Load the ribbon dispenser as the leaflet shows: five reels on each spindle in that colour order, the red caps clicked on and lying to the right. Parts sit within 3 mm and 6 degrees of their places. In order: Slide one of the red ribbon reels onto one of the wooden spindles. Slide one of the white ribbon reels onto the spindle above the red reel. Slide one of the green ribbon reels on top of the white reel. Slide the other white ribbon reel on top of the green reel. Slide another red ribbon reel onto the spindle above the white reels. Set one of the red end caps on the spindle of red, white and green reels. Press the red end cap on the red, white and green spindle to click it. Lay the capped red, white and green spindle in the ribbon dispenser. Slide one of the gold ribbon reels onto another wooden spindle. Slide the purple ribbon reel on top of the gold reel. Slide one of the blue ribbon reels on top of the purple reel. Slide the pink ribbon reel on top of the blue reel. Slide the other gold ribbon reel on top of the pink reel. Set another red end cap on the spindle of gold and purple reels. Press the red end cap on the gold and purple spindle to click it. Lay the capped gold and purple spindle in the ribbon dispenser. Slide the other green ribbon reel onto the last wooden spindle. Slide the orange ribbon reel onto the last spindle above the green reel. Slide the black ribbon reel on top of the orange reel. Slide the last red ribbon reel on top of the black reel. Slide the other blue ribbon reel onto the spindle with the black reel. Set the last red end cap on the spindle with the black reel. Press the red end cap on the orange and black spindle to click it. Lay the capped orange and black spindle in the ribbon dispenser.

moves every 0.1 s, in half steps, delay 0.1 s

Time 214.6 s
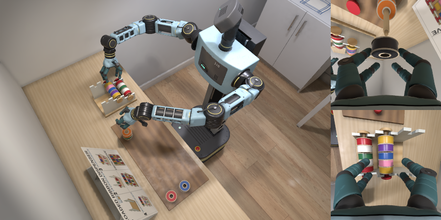C559 R430783479499592460423474442066t519459631i519541631m481541631r481459631e486743553 L454774403441577523463500407051t519532631i519464631m481478630r481522630e563724383

Lt500483496i500527494m500515495r500485495
Lt500483496i500528493m500514496r500486496
Lt500484497i500525495m500508498r500492498
Lt500488498i500520496m500498501r500502501
Lt500491498i500516497m500491503r500509503
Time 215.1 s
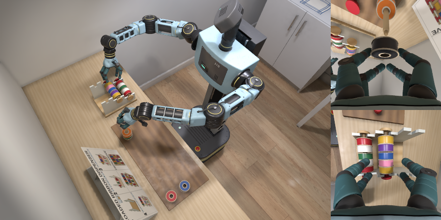C559 R430784479499592460423474442066t519459631i519541631m481541631r481459631e486743553 L454774403440577523464500407049t519531631i519465631m481491626r481508626e563724383

Lt500493499i500513498m500489504r500511504
Lt500494499i500511499m500490503r500511503
Lt500494499i500509499m500492502r500508502
Lt500493499i500512498m500497500r500503500
L506498498t500490498i500516497m500503499r500497499
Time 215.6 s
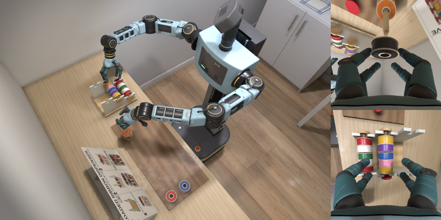C559 R430783479499592460423474442066t519459631i519541631m481541631r481459631e486743553 L454774403440577523464500407051t519532631i519464631m481479630r481521630e563724383

Lt500487497i500522495m500509497r500490497
Lt500485497i500524495m500511497r500488497
Li500523495r500492497
L504498501t500487498i500521496m500502500r500498500
Lt500490498i500517497m500496501r500505501
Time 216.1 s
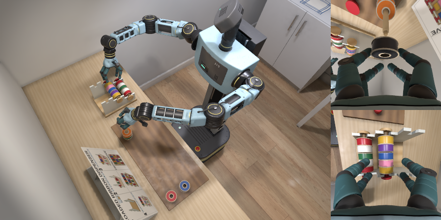C559 R430783479499592460423474442066t519459631i519541631m481541631r481459631e486743553 L454774403440577523464500407050t519531631i519465631m481488627r481512627e564724383

Lt500492499i500513498m500492502r500508503
L504502499t500494500i500510499m500490503r500510503
L504518499502500499500t500495499i500509499m500491502r500509502
L501536498t500493499i500511499m500496501r500504501
L501546498t500490498i500515497m500502499r500498499
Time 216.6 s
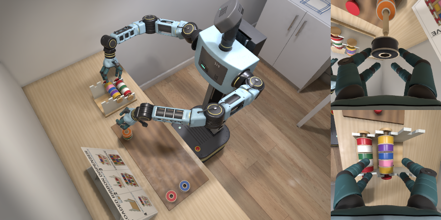C559 R430783479499592460423474442066t519459631i519541631m481541631r481459631e486743553 L454775403440577523464500407051t519532631i519465631m481479630r481521630e564725383

L502548499t500487497i500521496m500509497r500491497
L504550499t500485496i500525494m500512496r500488496
L504556501t500485497i500524495
L504572501t500487497i500521495m500503499r500497499
L504588501t500490499i500518497m500497502r500503502
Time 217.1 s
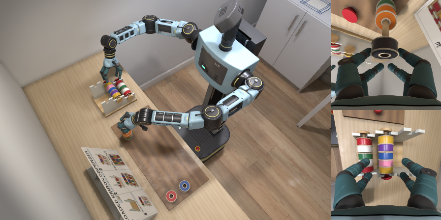C559 R430783479499592460423474442066t519459631i519541631m481541631r481459631e486743553 L454786402440577524464501407049t519531631i519465631m481489626r481511626e563730384

L504588499t500492499i500515498m500492503r500508503
L504576499t500494499i500512498m500491503r500509503
L504548499t500494499i500510499m500491502r500509502
hold
Lt500491499i500515498m500501500r500499500
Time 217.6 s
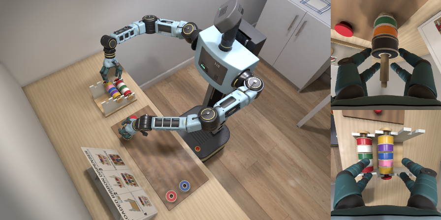C559 R430784479499592460423474442066t519459631i519541631m481541631r481459631e486743553 L454801402441577524463501407051t519532631i519465631m481481629r481519629e561739387

Lt500487498i500521496m500508498r500492498
Lt500484497i500526494m500513496r500487496
Li500525494
Lt500493498i500513498m500502499r500498499
Lt500501500i500499500m500493502r500507502
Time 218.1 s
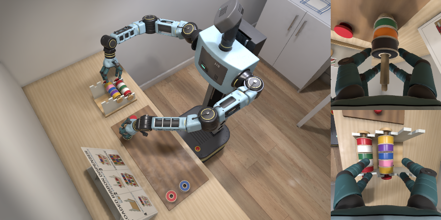C559 R430783479499592460423474442066t519459631i519541631m481541631r481459631e486743553 L454802402440577524464501407049t519531631i519465631m481488627r481512627e561740387

Lt500503500i500497500m500489503r500511503
Lt500504500i500495500m500489502r500511502
Lt500510500i500490500m500479502r500521502
Lt500514500i500486500m500477502r500523502
Lt500508500i500492500m500480502r500520502
